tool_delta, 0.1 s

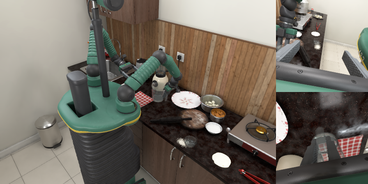R 213 994 1413, -28 91 31, -75 0 -66, 22. L -37 787 1395, 66 29 -69, -72 0 -69, 110. Base. Camera 2016, -1 56 83, 100 2 0

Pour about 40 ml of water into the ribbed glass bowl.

R499500498500499500478 L500499500500500500500 B500500500
